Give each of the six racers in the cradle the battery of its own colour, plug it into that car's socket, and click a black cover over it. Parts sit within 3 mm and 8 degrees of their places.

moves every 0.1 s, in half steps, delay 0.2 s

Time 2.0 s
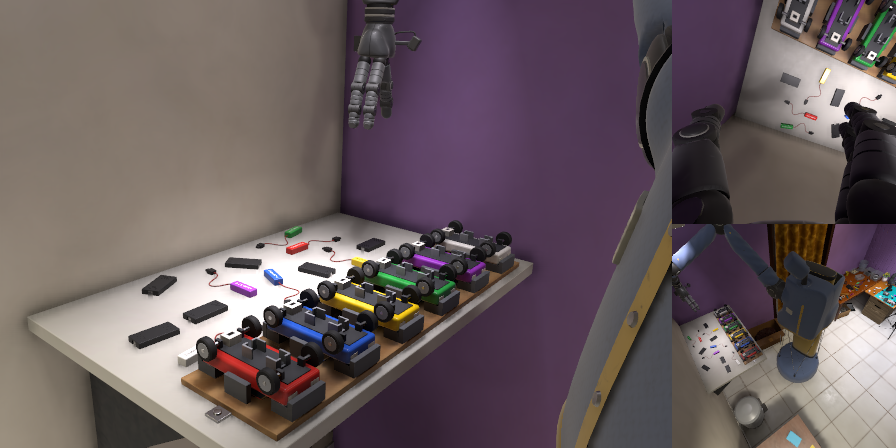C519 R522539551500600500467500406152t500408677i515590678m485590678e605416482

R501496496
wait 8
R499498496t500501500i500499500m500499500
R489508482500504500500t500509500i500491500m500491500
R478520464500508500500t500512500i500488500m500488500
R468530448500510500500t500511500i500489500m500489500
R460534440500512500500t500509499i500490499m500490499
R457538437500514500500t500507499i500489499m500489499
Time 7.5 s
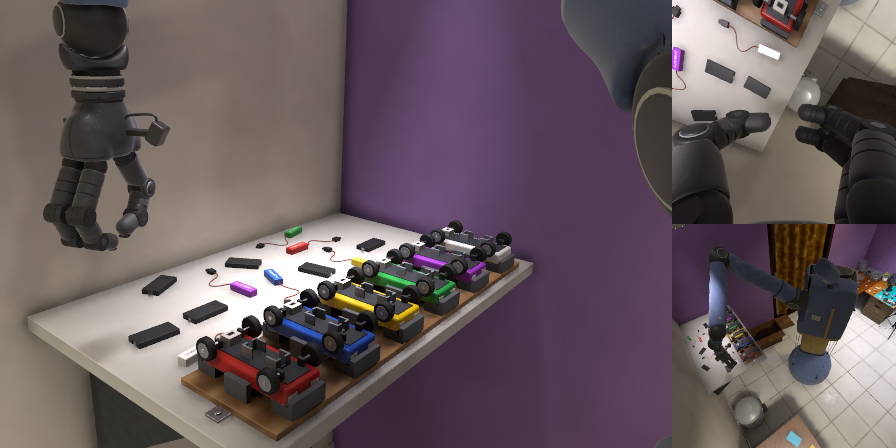C519 R433565421500600500474500403030t500473659i515525660m485525660e530427441

R517498520500502500500
R531496543500506500500
R545494564500508500500
R554496577500510500500
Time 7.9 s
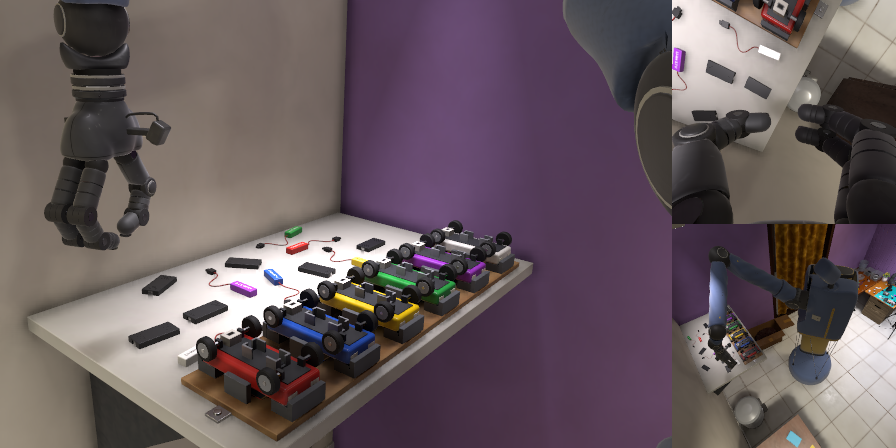C519 R435565425500600500473500404030t500473659i515525660m485525660e534428444

R559496581500510500500
R558496583502510501500
R557496582502510499500e553508518
R557496582502510499500e548506513
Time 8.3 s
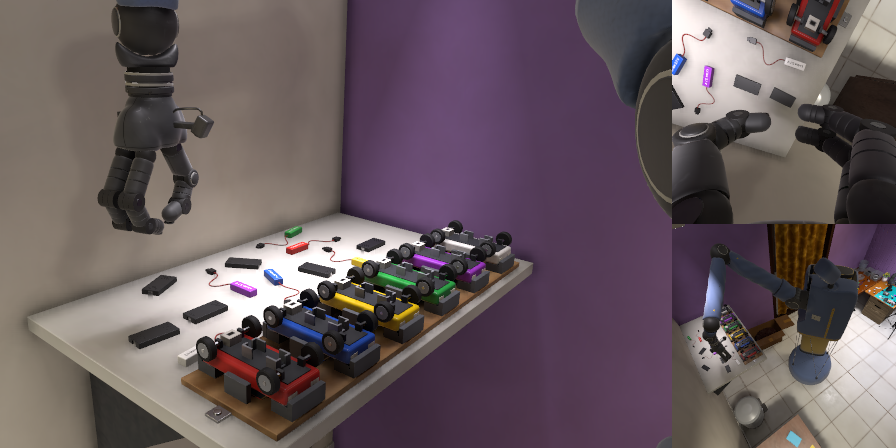C519 R447565443499600499466499406030t500473659i515525660m485525660e549432451

R557496580502510499500e547506512
R558496583502512499500e545508511
R558496583502512499500e541506508
R558496583501510498500e538506507
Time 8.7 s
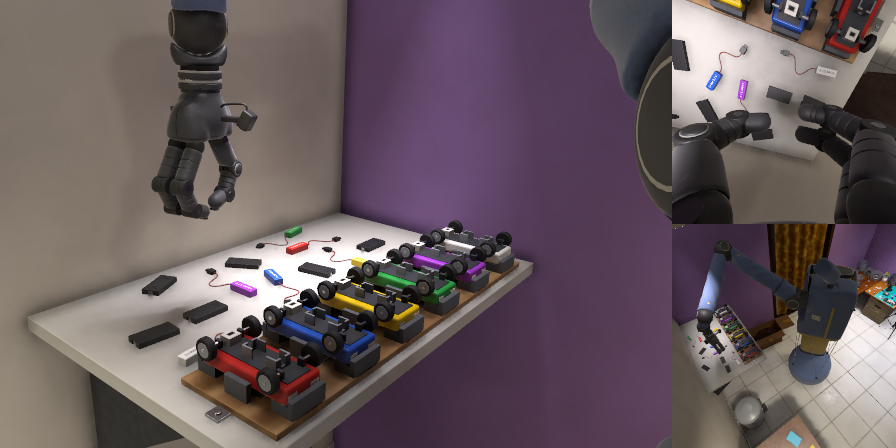C519 R458566459499600500460499409030t500473659i515525660m485525660e561433453

R556496584502510499500e534504506
R557496582502510501500e530504505
R558496583502510501500
R558494583502510499500
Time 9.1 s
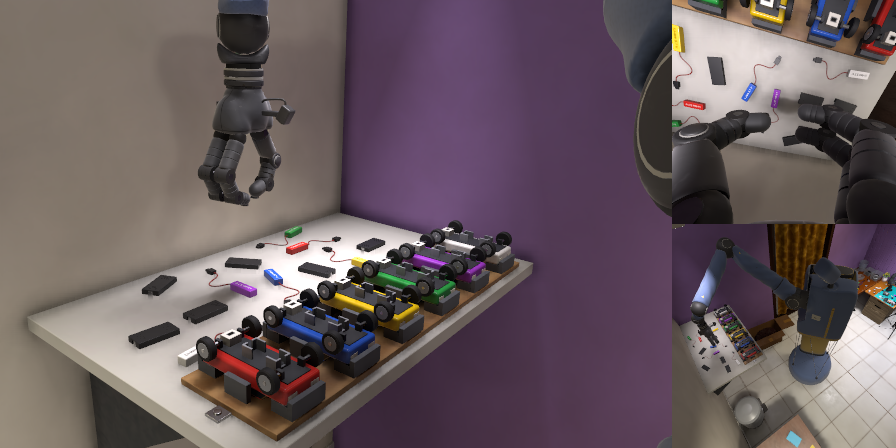C519 R471566479499600500451499413030t500473659i515525660m485525660e570433454

R558496583502510499500
R557496582502510499500
R557496580501510498500
R553496575501510498500
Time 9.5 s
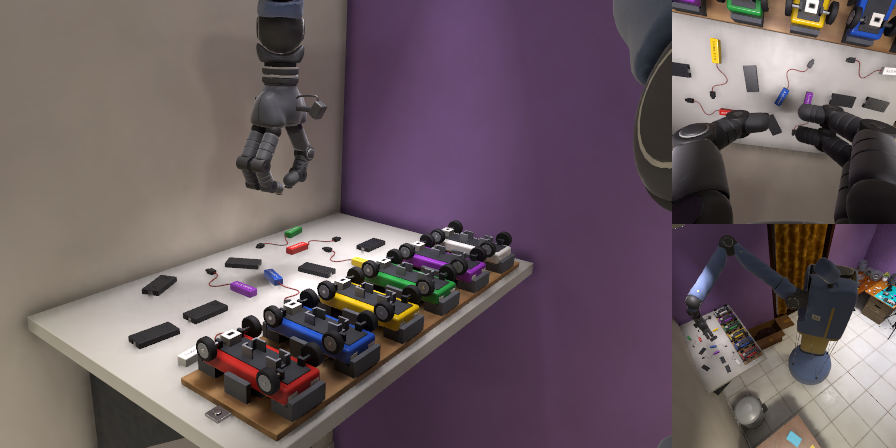C519 R483566498500600500445499416030t500473659i515525660m485525660e577433454

R543496559502508501500
R530496540502506501500
R517494520
R507496504
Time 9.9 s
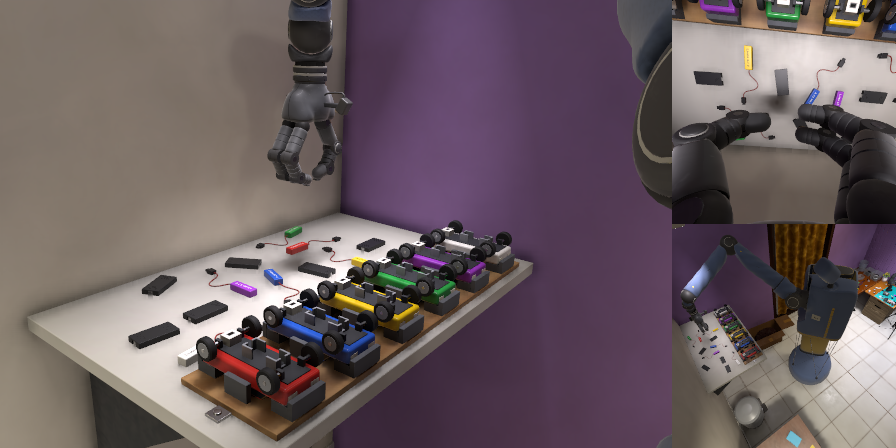C519 R492566511499600499440499420030t500473659i515525660m485525660e580434455

hold
hold
hold
hold
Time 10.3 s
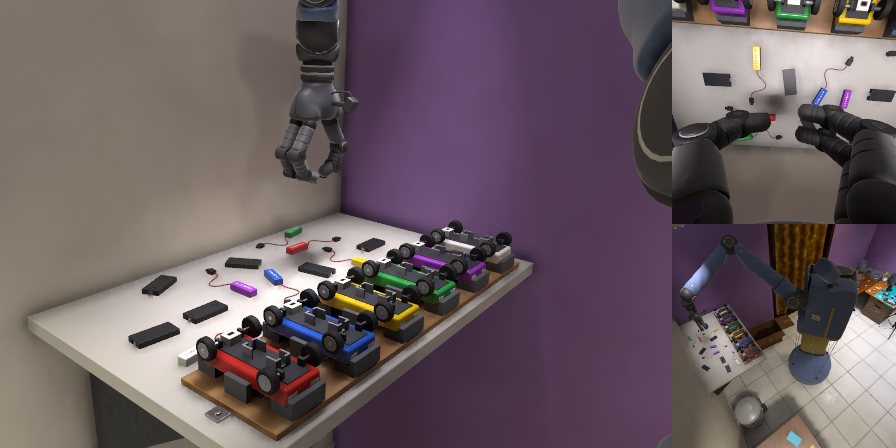C519 R493566512500600500440500420030t500473659i515525660m485525660e580434454

R501496496
hold
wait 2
R497506518502498501500
R490516539506496502500
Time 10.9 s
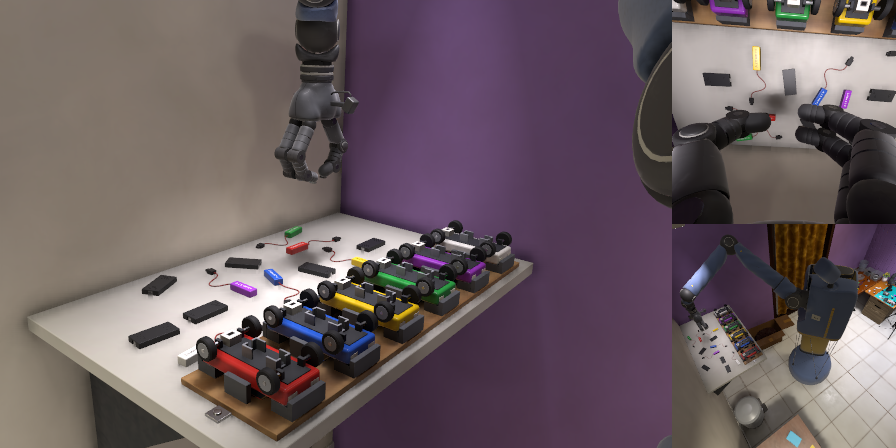C519 R492566512500600500440500420030t500473659i515525660m485525660e580434454

R482528559508494502500e460532521
R478534573510492503500e453540525
R477540583510492503500e451550529
R478540587511492503500e453556532
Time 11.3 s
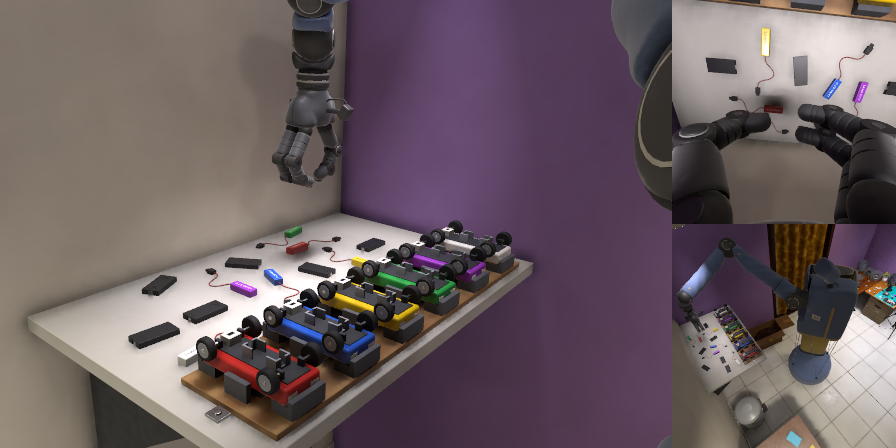C519 R488573526499600505444503417030t500473659i515525660m485525660e573439458

R477540589513490504500e453558530
R475538589513490504500
R475540589513490504500
R474544584511492503500
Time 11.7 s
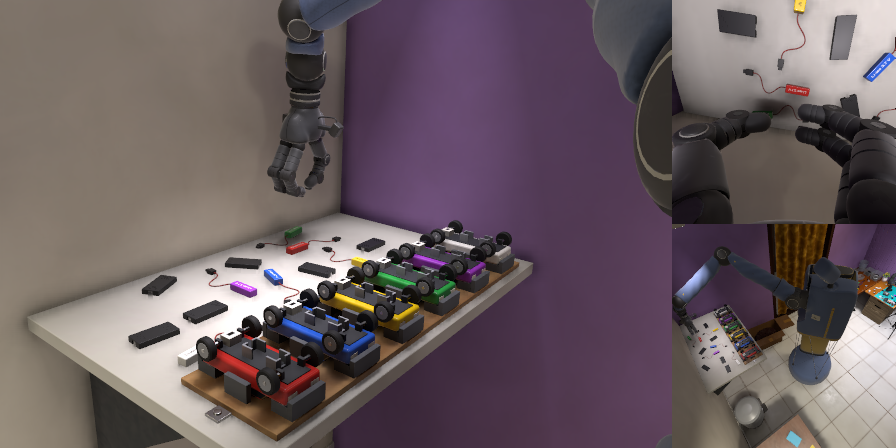C519 R482583546496599511449508414030t500473659i515525660m485525660e563449463

R481552569511492503500
R487556550511494503500
R494546527
R497534510505498504500
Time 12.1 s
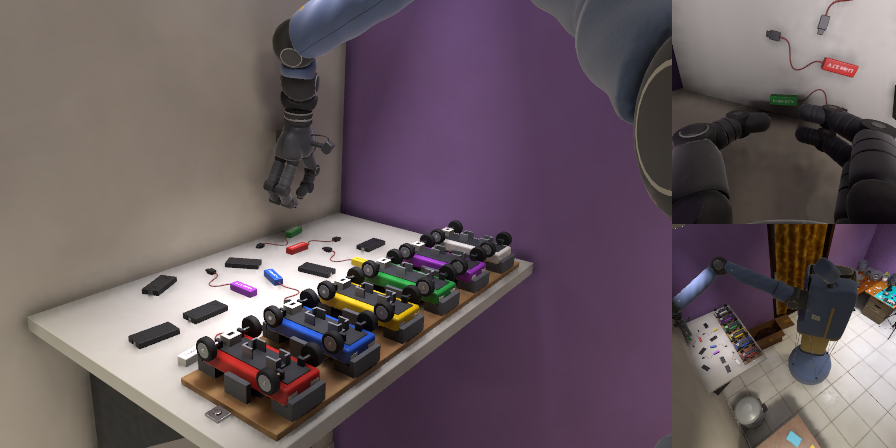C519 R479593559494598517453512412030t500473659i515525660m485525660e555462468

R500516500
R501504496502498501500
hold
hold
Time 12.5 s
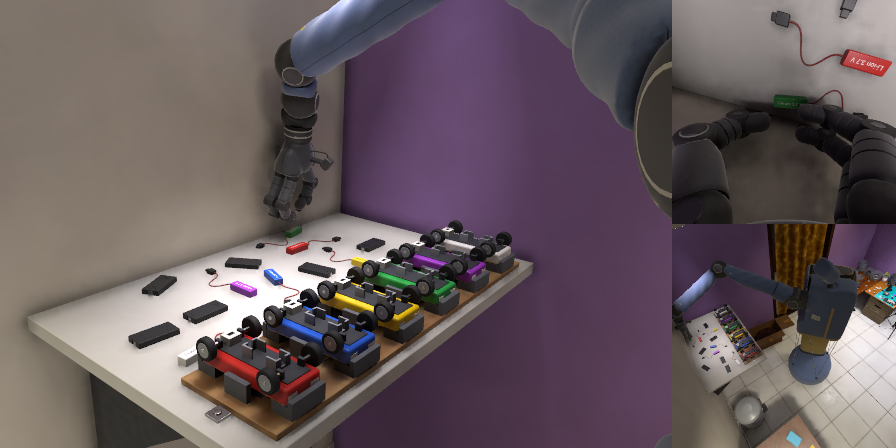C519 R478598560493598518454513412030t500473659i515525660m485525660e555466469

R508506507
R516516517500498500500
R518522522500496500500
R516524517502496501500
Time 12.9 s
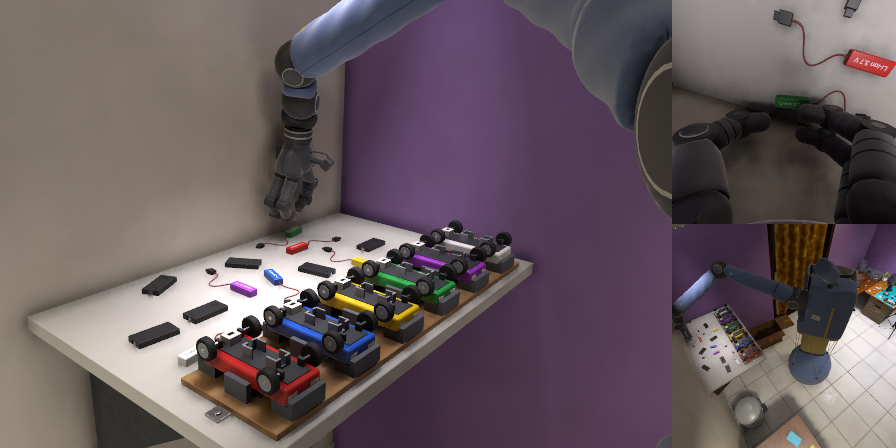C519 R479600562493598519455514412030t500473659i515525660m485525660e554468470

R512524508
R506518502
R502508499
hold
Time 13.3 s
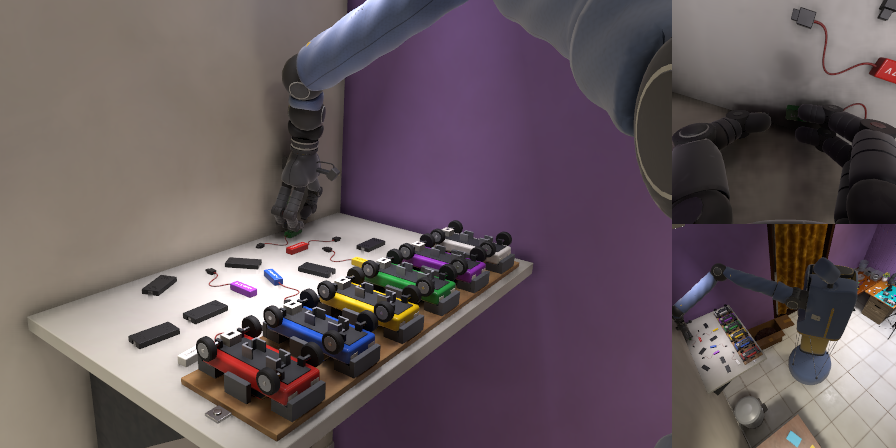C519 R481606565493598519457514411030t500473659i515525660m485525660e554472471

hold
Ri500501501
hold
hold
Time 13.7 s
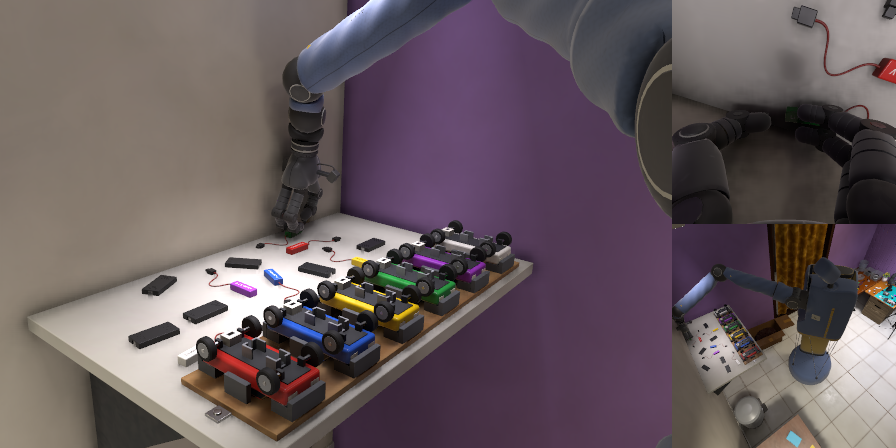C519 R481606565493598519457514411030t500473659i515525659m485525660e554472471

Ri500502502
R506498494
R517498484
R527500479
R532498476
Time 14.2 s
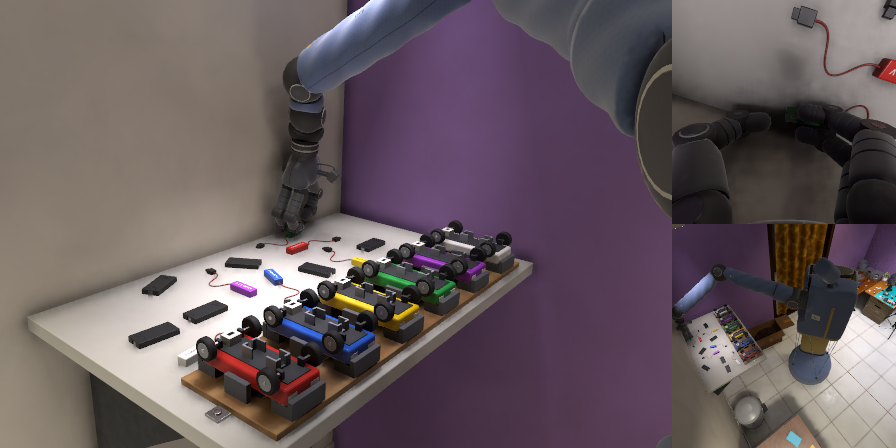C519 R482606565493598519456514411030t500473659i515525660m485525660e556471471

R532500476
R530502476m500501501
R530502478i500501500
R529502480m500502502
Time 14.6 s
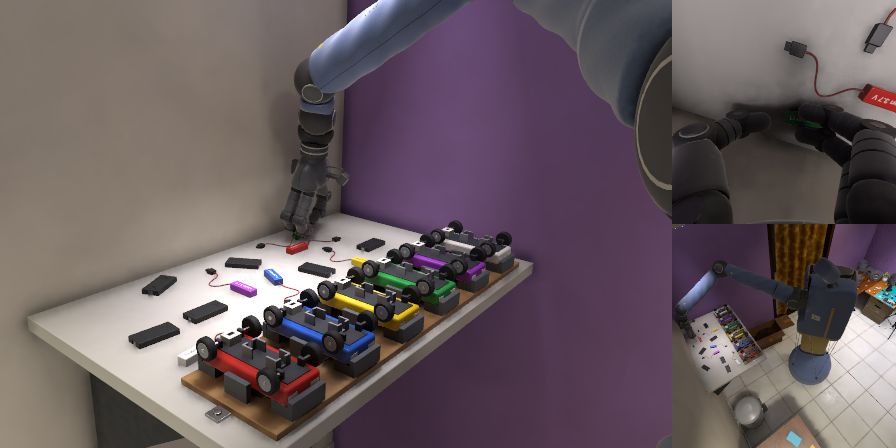C519 R488607560492598519456514411029t500473659i515526661m485524659e562466470

R524502482m500503503
hold
Rm500504503
hold
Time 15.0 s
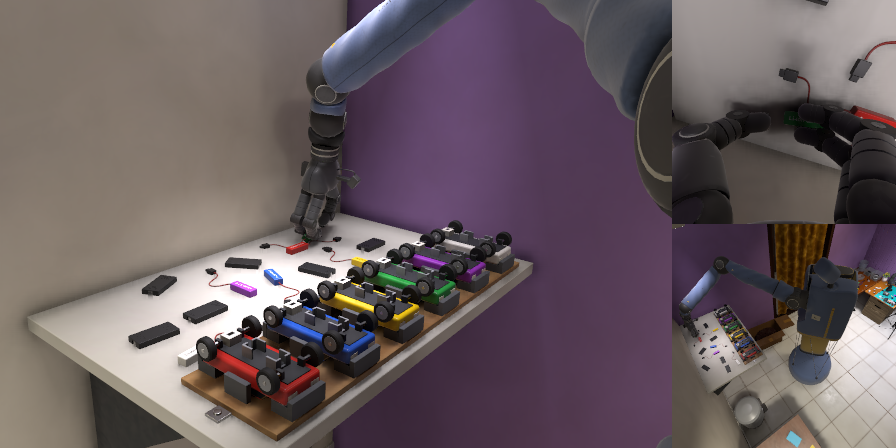C519 R492607557492598519457514411029t500473659i515526661m485524659e565463469

Ri500500499m500505503
R502502499497500497500t500505500i500495500m500497502
R502504499489500495500m500497501e479544514
R500504500483500493500t500505500m500496501
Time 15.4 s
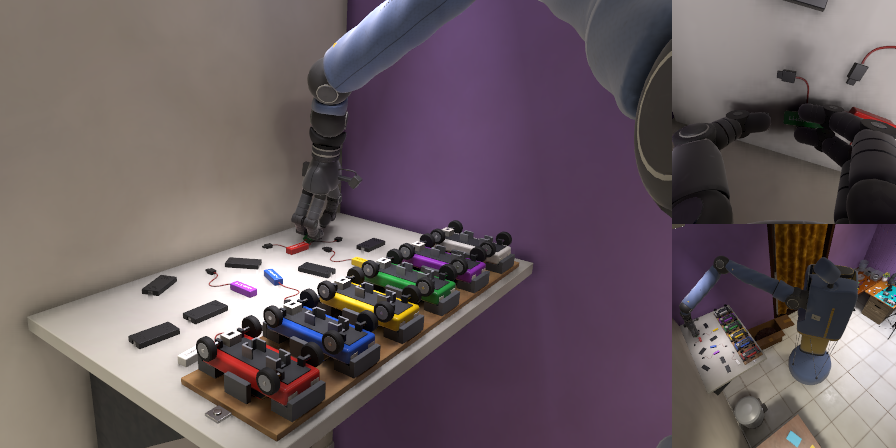C519 R492607557493598519457514411029t500473659i515526660m485524659e564463470

R499504502481500492500t500503500i500495500m500496501e463566518
R499502502482500490500t500503500i500495500m500496501e453570517
R500502500481500492500t500503500m500496501e452570515
R502502499489500495500t500503500i500496501m500495501
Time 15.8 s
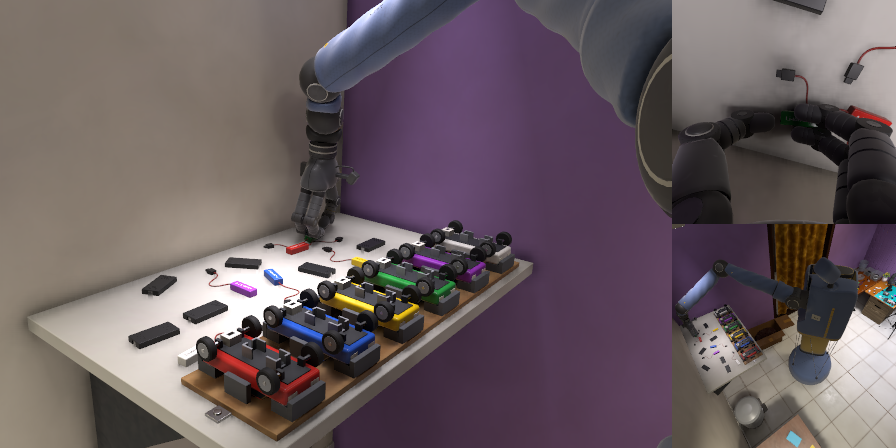C519 R492608557498600505457504410017t500479659i515519659m485518660e559473472

Rt500504500i500496501m500495500
Rt500504500i500496501m500495501
Rt500501500i500495500m500495500
Rt500500499i500494499m500494499
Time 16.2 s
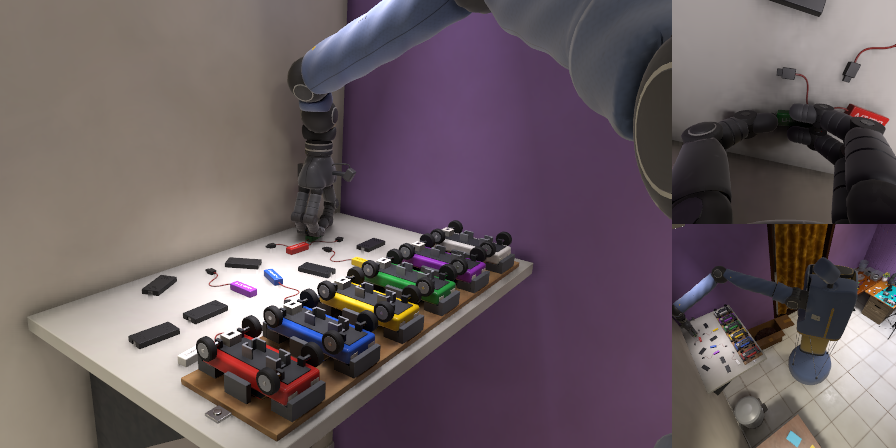C519 R492608557500600500457500410010t500482660i515514660m485514661e556476473

Ri500494499m500494499
Rt500500499i500494499
Rt500509495i500496497m500495497
Rt500516491i500492494m500491494
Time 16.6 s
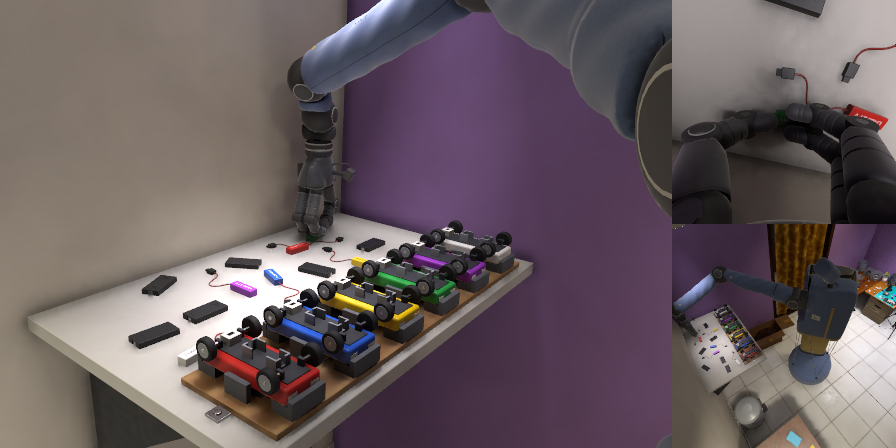C519 R492608557501600500457500410007t500480659i515510660m485509660e555476473

Rt500520488i500489492m500488492
Rt500515491
Rt500511494i500491496m500491496
Ri500492497
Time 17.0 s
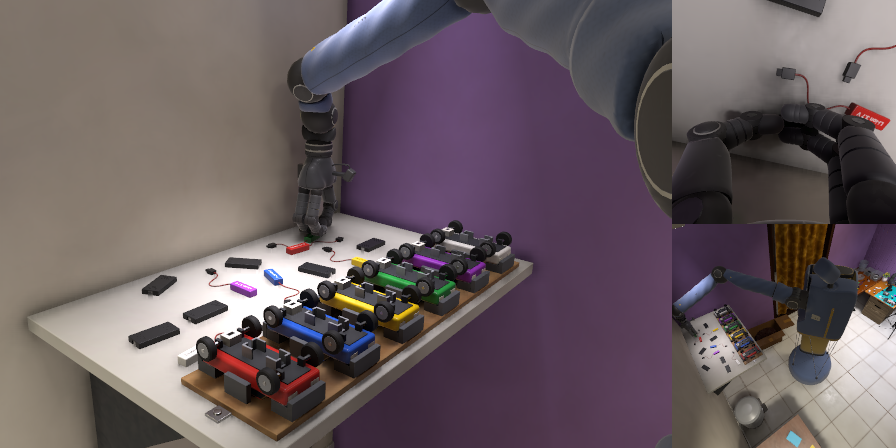C519 R492609557501600500457500410000t500492653i515503655m485502656e555477473

Rt500508497i500493498m500493498
Rt500506498i500495499m500494498
Rt500505499i500496499m500495499
Rt500503499i500497499m500496499
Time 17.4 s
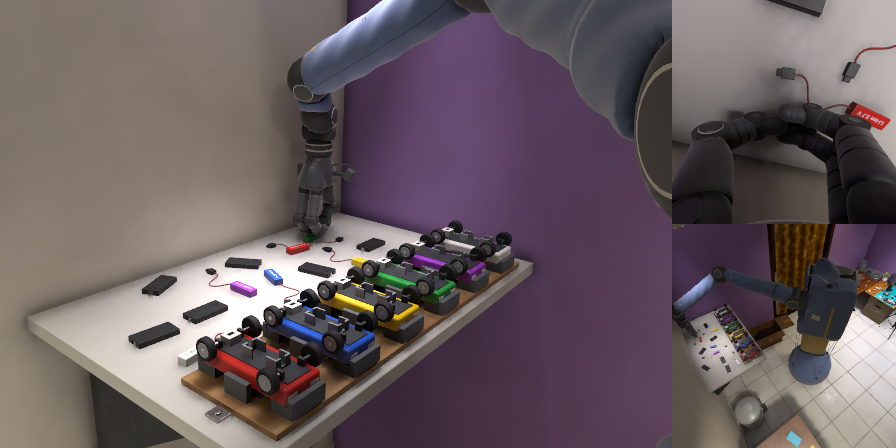C519 R492608557501600500457500410000t500493655i515503657m485502657e555477473

Rt500505498i500497499m500498499
R504494495t500504498i500498499
Rt500505498i500497499
hold
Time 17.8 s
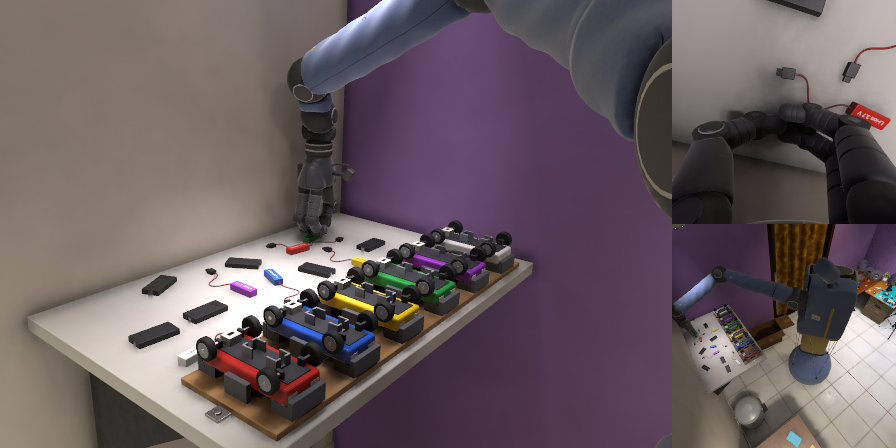C519 R492608557501600500457500410000t500492656i515503658m485503658e556476473

Ri500497498m500497498
R503494497i500497498m500497498
R503488497t500499499i500503499m500503499
R503478497499500502500t500488503i500514501m500514501
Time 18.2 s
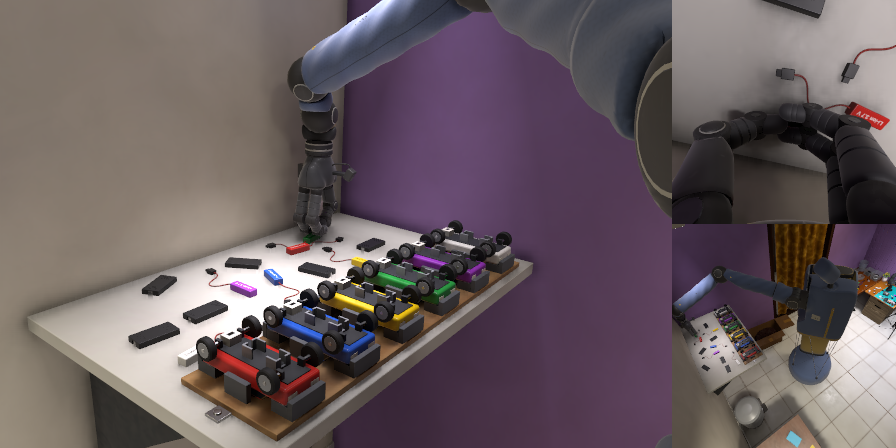C519 R493608557501600500457500410000t500493657i515503658m485503658e556476473

R501472496t500481503i500520502m500516501
R501472496t500482503i500518502m500518502
R501470496i500516501m500517501
R503468497500496500500i500512500m500514500
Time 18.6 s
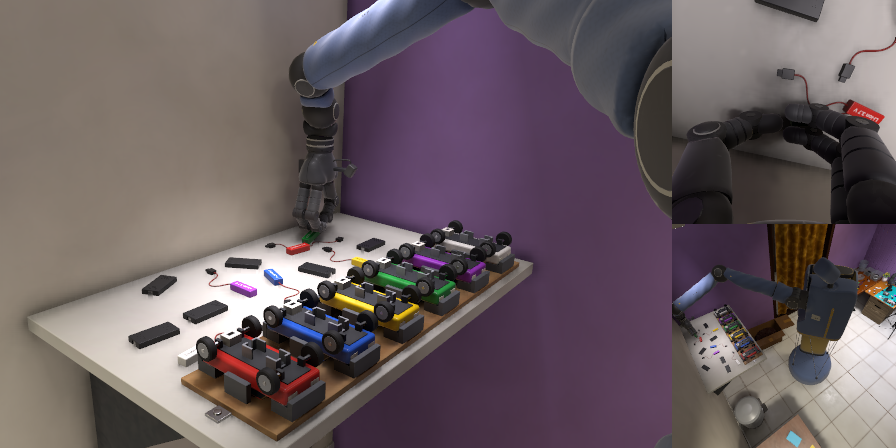C519 R492604557500600500457500410020t500477659i515520660m485518659e556474472

R502460494500478500500t500499499m500511500
R499456489500454500500
R496462484500432500500i500501500m500502501
R497474482500418500500i500499500m500499501
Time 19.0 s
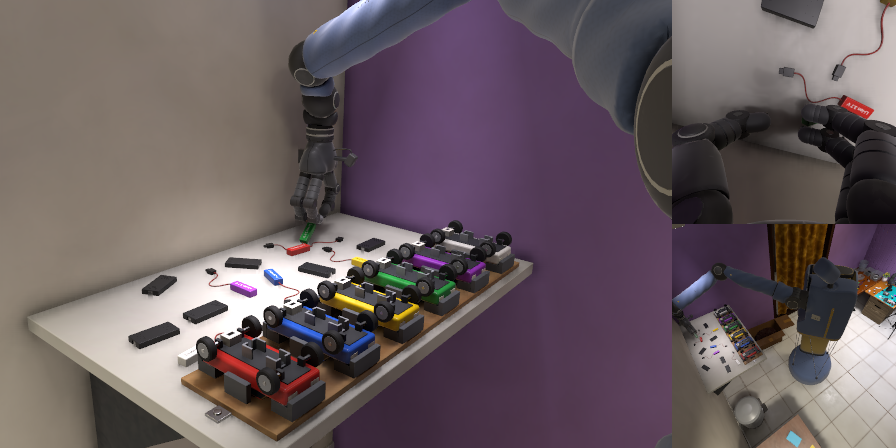C519 R492598557500600500467500405036t500473659i515531660m485531660e556467470

R496480484500410500500i500495500m500495500
R496482486500410500500i500494500m500494500
R496482484500410500500m500495500
R497484482500412500500
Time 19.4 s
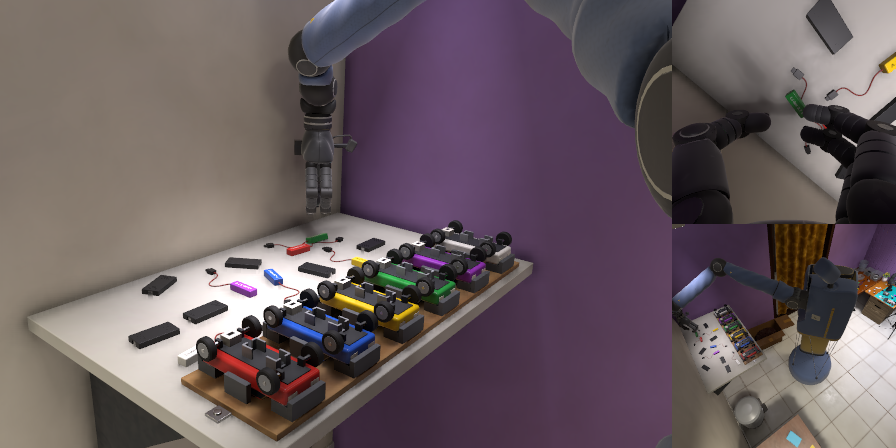C519 R491593554500600500528500404034t500473658i515529660m485530660e550457465

R498494487500416500500m500498500
R497512489499426502500
R500530492499446502500
R501536496499468502500
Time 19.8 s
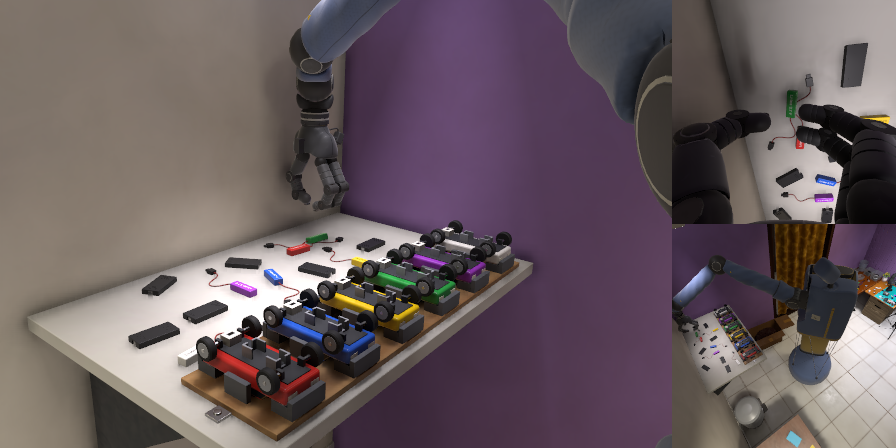C519 R490593551500600500583500445030t500473659i515526660m485526660e544450461

R501522496
R501504496500498500500
hold
hold
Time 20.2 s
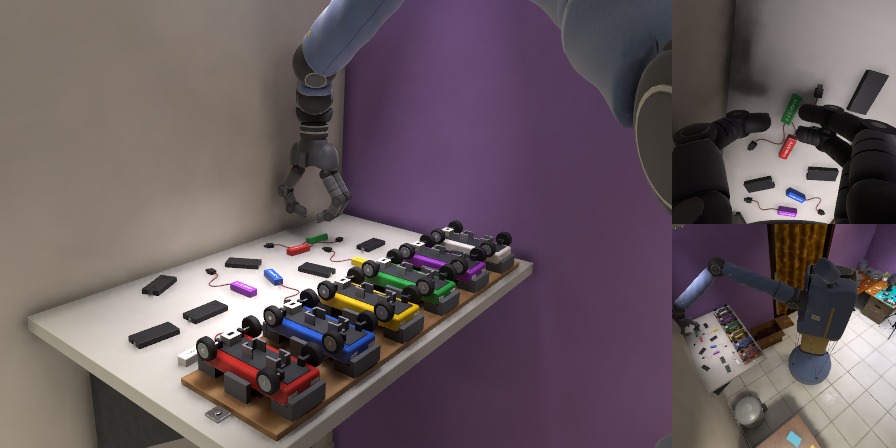C519 R490599551500600500590500457030t500473658i515526660m485526660e542452461

hold
R502498499
R502498501
R504498501
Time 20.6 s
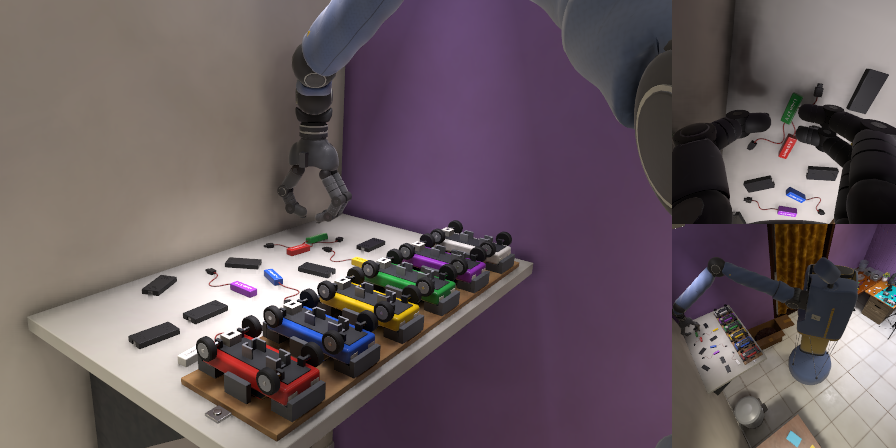C519 R490598551500600500590500457030t500473658i515526660m485526660e542452461

hold
hold
R501496498
hold
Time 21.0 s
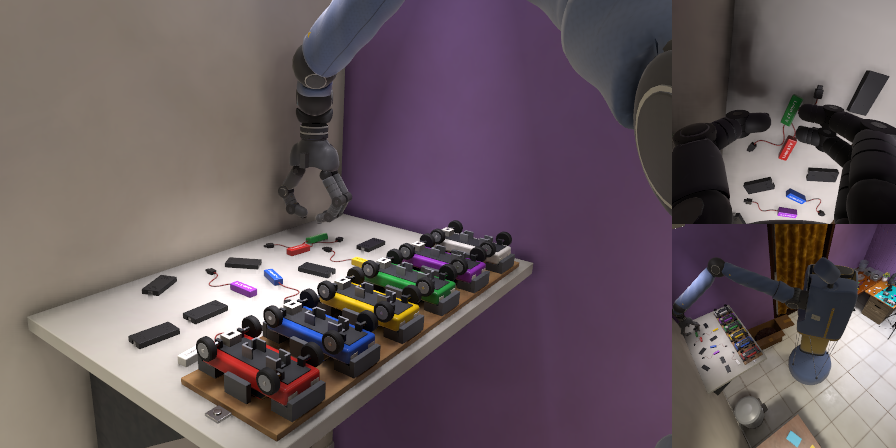C519 R490599551500600500590500457030t500473658i515526660m485526660e542453462

R503502497500506500500
R509510492500520500500
R512520489502530501500
R514530490502534501500
R511532491500530500500
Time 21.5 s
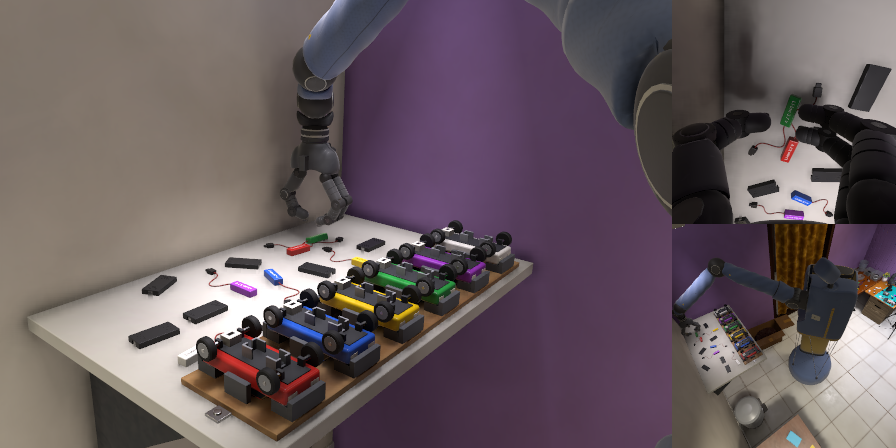C519 R491602550500600500582500443030t500473658i515526660m485526660e544455463

R508532494500516500500
R503522497
hold
R503498497
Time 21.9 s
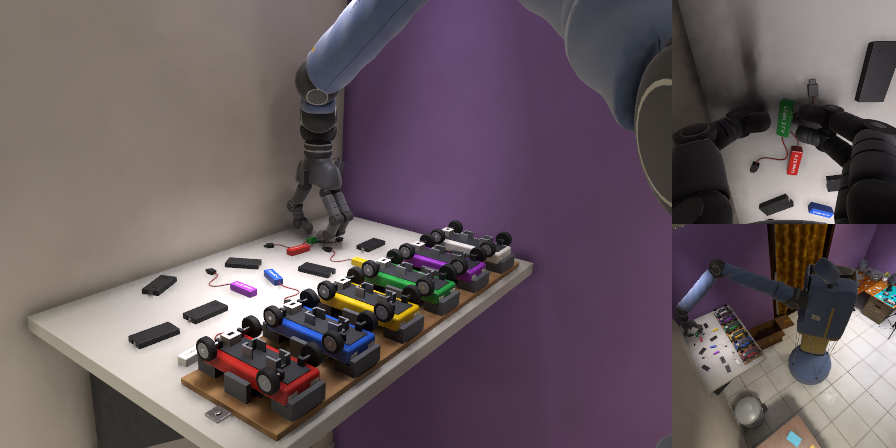C519 R492609549500600500576500435030t500473658i515526660m485526660e547459465

hold
R502496499
hold
hold
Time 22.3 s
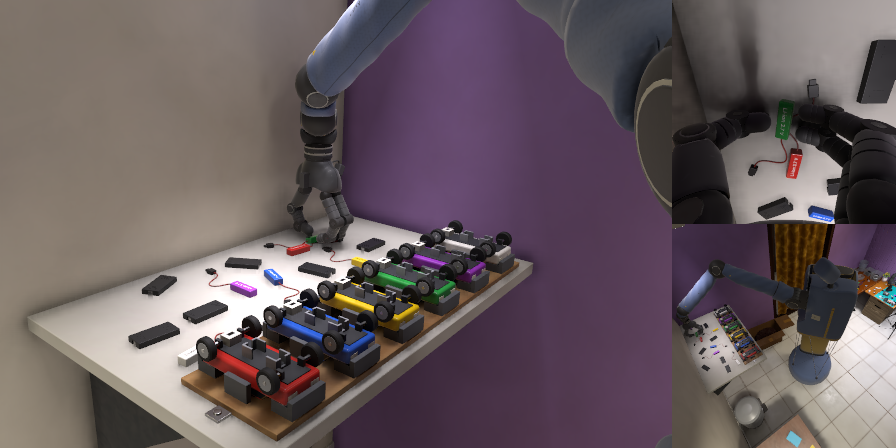C519 R492609549500600500576500435030t500473658i515526660m485526660e547459466

R501496498
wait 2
Rt500502500i500497500m500497500
Rt500504500i500495500m500495500
Rt500504500m500495500
Rt500504500i500495500m500495500
